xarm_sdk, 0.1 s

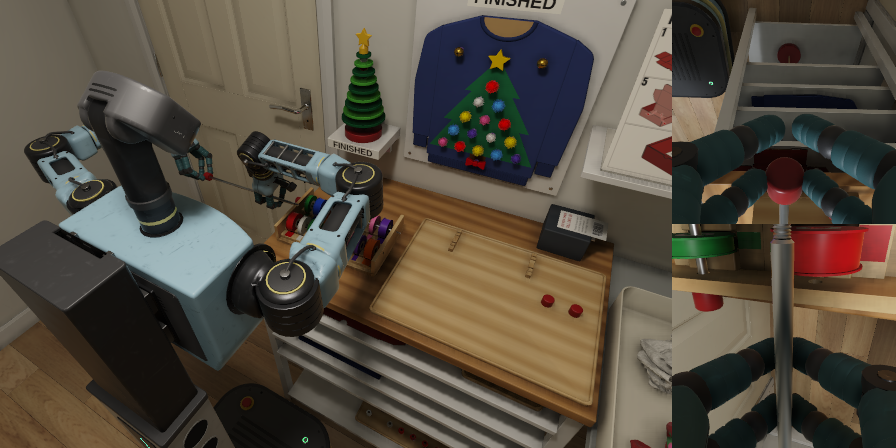R 456 124 101, 31 15 -94, -95 -3 -32, 0, tips 19 -5 130, 19 6 130, -19 5 129, -19 -5 129. L 444 394 109, 1 -43 -90, 100 3 0, 3, tips 19 12 129, 19 -7 128, -19 -17 131, -19 18 131. Base. Camera -218 -510 802, 63 40 -66, 51 -86 -4
right.set_servo_cartesian([456.2, 124.3, 101.4, -161.4, 7.6, -85.7])
right.set_gripper_position(0)
right.move_thumb(18.5, -5.2, 129.9)
right.move_index(18.6, 6.4, 129.8)
right.move_middle(-18.6, 4.9, 129.2)
right.move_ring(-18.6, -4.8, 129.3)
left.set_servo_cartesian([444.2, 394.2, 109.5, 179.9, 25.4, 91.7])
left.set_gripper_position(23)
left.move_thumb(18.7, 11.8, 129.0)
left.move_index(18.6, -7.3, 127.6)
left.move_middle(-18.6, -16.6, 130.8)
left.move_ring(-18.6, 18.1, 130.7)
base.move(0.0, 0.0, 0.0)

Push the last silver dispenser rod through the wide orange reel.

right.set_servo_cartesian([456.4, 141.8, 88.9, -159.8, 9.4, -84.9])
right.move_thumb(18.5, -4.1, 129.9)
right.move_index(18.6, 5.3, 128.8)
right.move_middle(-18.6, 5.7, 129.2)
right.move_ring(-18.6, -6.8, 129.3)
left.set_servo_cartesian([443.2, 447.5, 97.4, 179.8, 25.0, 91.7])
left.move_thumb(18.8, 11.6, 128.9)
left.move_index(18.6, -7.0, 127.3)
left.move_middle(-18.6, -7.7, 127.5)
left.move_ring(-18.6, 8.8, 127.5)
base.move(-0.1, -0.2, 0.0)
